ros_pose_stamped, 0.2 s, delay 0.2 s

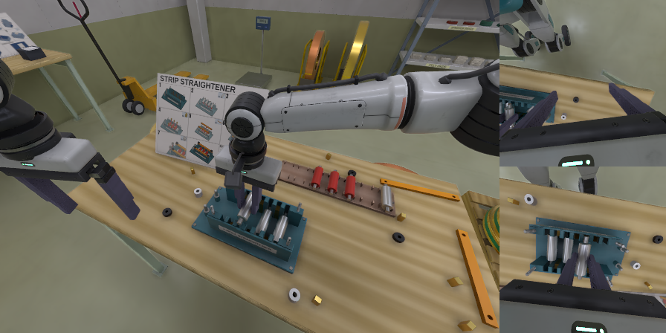R 421 38 96, 0 0 -100, 31 95 0, 28. L 330 330 180, 0 0 -100, 0 100 0, 128. Base. Camera 151 8 518, 70 7 -72, 10 -100 0
right_pose: {position: {x: 0.4210, y: 0.0380, z: 0.0957}, orientation: {x: -0.158, y: -0.987, z: -0.002, w: 0.001}}
right_gripper: {position: 0.0279}
left_pose: {position: {x: 0.3304, y: 0.3302, z: 0.1795}, orientation: {x: 0.000, y: -1.000, z: -0.001, w: 0.001}}
left_gripper: {position: 0.1280}
base: {forward: 0.0000, left: 0.0000, turn_left: 0.000}

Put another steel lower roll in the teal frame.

right_pose: {position: {x: 0.4211, y: 0.0386, z: 0.0890}, orientation: {x: -0.158, y: -0.987, z: -0.002, w: 0.000}}
right_gripper: {position: 0.0000}
left_pose: {position: {x: 0.3302, y: 0.3303, z: 0.1796}, orientation: {x: 0.000, y: -1.000, z: -0.001, w: 0.001}}
base: {forward: -0.0002, left: -0.0001, turn_left: 0.000}
